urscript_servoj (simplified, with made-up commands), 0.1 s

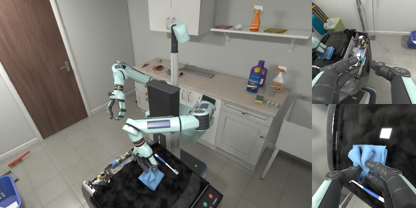R joints -20 -61 116 73 31 135 -9, -557 -247 1038, 6 -33 -94, -11 94 -33, 1, tips 0 -13 175, 15 12 177, -15 9 176. L joints -51 -47 82 114 57 78 17, -497 141 1189, -55 -28 -79, -28 95 -15, 30, tips 0 27 176, 15 -25 178, -15 -26 178. Torso joints 541. Camera -961 -733 1869, 59 60 -54, 69 -73 -6
right: servoj([-0.3566, -1.0728, 2.0177, 1.2769, 0.5423, 2.3491, -0.1494])
right: rq_move(254)
right: set_thumb([0.000, -0.013, 0.175])
right: set_index([0.015, 0.012, 0.177])
right: set_middle([-0.015, 0.009, 0.176])
left: servoj([-0.8977, -0.8127, 1.4312, 1.9835, 0.9954, 1.3550, 0.2944])
left: rq_move(205)
left: set_thumb([0.000, 0.027, 0.176])
left: set_index([0.015, -0.025, 0.178])
left: set_middle([-0.015, -0.026, 0.178])
set_torso([0.541])

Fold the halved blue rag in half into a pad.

right: servoj([-0.3308, -1.0758, 2.0426, 1.2685, 0.5352, 2.3624, -0.1663])
right: rq_move(255)
right: set_thumb([0.000, -0.004, 0.172])
right: set_index([0.015, 0.005, 0.174])
right: set_middle([-0.015, 0.006, 0.175])
left: rq_move(204)
left: set_thumb([0.000, 0.027, 0.177])
left: set_middle([-0.015, -0.025, 0.178])
